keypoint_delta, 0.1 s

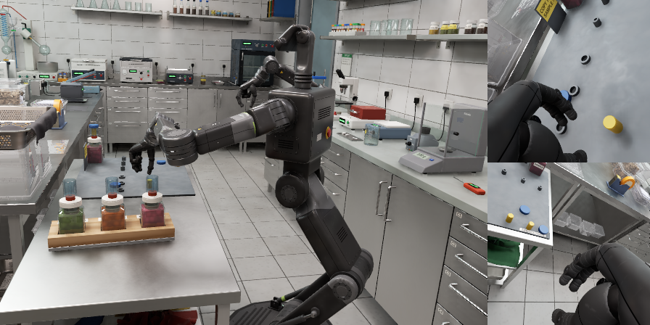R 28 283 2103, 0 100 0, -97 0 24, 30, tips 15 25 125, 24 69 126, 6 69 125, -10 40 66, -21 39 60. L -365 491 1623, 0 100 -1, 85 0 -52, 39, tips 15 -20 125, 24 -74 125, 6 -74 125, -10 -40 66, -21 -39 60. Base. Camera 585, 1 26 96, 100 -5 0

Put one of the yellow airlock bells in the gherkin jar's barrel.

R500500500504500500495500502t500500500i500500500m500500500r500501499l500500500 L507518532505500500498500506t500500500i500500500m500500500r500500501l501500500 B500500500
